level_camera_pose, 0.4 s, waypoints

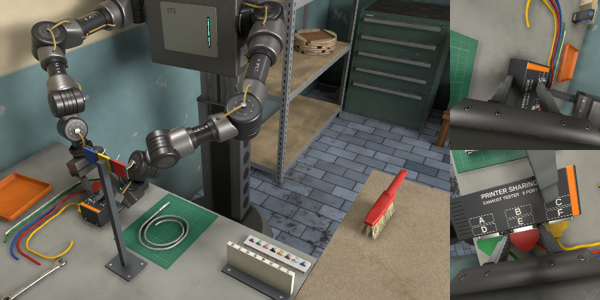R -413 790 983, 22 97 -13, -51 0 -86, 57. L -368 785 897, -67 74 9, -65 -64 40, 50. Base. Camera 839, -1 56 83, 100 2 0
R397698496522597487449500414057 L408696474433574509435436540050 B500500500

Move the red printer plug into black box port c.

R396698495522597487449500414040 L408703474436576508433438541042
